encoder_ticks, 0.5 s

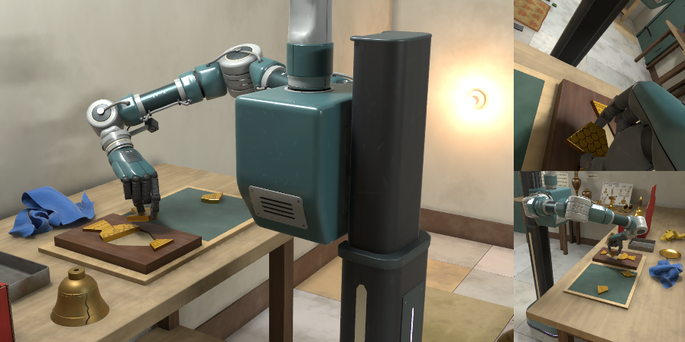R joints 99 17 -115 71 -35 95 58, 471 -12 78, -14 2 -99, -97 21 14, 21, tips 15 22 124, 15 71 126, 7 45 63, -10 43 56, -22 42 51. Torso joints 573. Base. Camera -559 895 571, 60 -75 -29, -78 -63 -1
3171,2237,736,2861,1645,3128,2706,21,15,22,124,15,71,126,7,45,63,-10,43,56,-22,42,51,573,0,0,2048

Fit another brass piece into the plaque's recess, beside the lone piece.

3148,2150,749,2875,1623,3155,2666,6,16,34,122,16,60,123,7,45,63,-10,43,56,-21,42,51,573,0,0,2048
